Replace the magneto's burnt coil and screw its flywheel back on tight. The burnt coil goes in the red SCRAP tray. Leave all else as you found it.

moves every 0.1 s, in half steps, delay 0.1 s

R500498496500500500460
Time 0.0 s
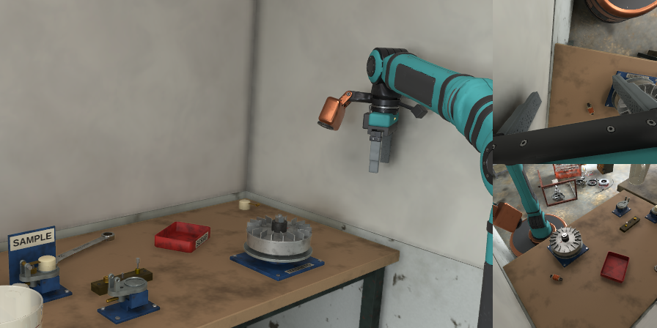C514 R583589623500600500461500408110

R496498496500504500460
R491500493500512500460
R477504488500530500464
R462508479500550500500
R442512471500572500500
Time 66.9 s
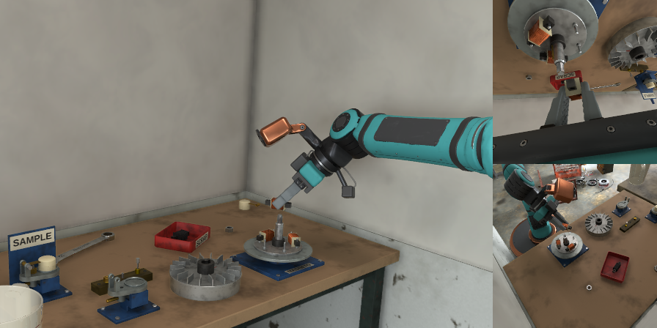C514 R522607593436575518473500404020

R497578482
R501570492
R502548498
R504528498
R502512500
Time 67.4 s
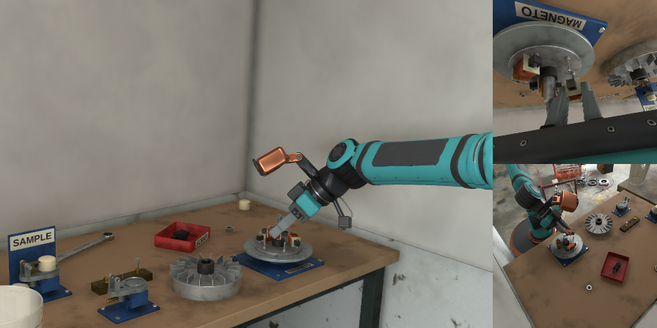C514 R522622590436574518473500404020

hold
hold
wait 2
R502500498
R502504498500502500500
R502508498
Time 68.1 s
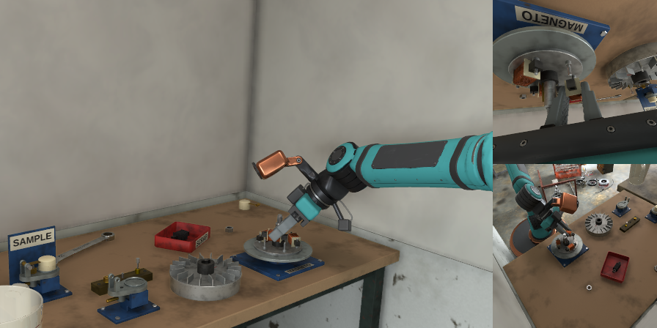C514 R522623590436575518473500404020

R502508498
R502510498
R502512498
R502512498
R500512498
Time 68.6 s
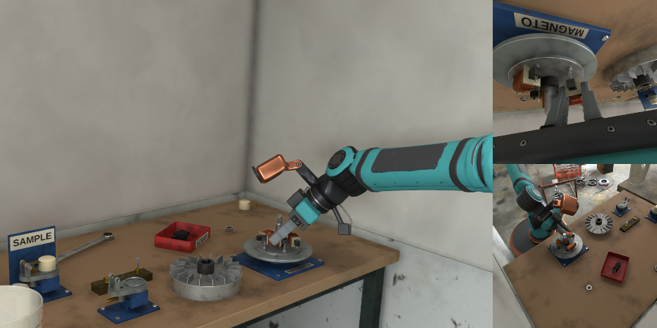C514 R522626590436575518472500404020

R500510498
R500512498
R502510498
hold
hold
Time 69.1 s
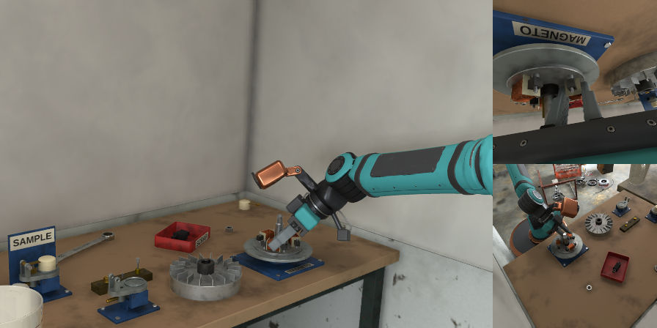C514 R522629590436575518472500404020

hold
R500500500500500500510
R500500500500500500504
R502500502
hold
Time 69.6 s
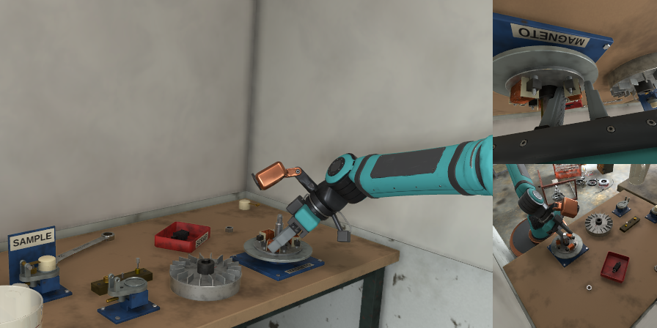C514 R522629590436575518472500404025

R502496498
R502486498
R500474496
R496456496500502500500
R487448487502506502500
